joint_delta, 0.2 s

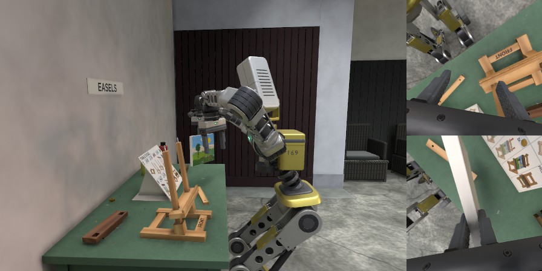R joints 119 60 -90 114 118 -103 -6, 354 -234 967, -1 8 -100, 90 -44 -5, 16. L joints 147 49 -111 124 138 -91 21, 270 164 985, -10 -3 -99, 73 67 -9, 78. Torso joints 249. Base. Camera 240 1257 1198, 7 -99 -14, -100 -7 -1

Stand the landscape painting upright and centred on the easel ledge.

R516450517531553513624485 B500500500
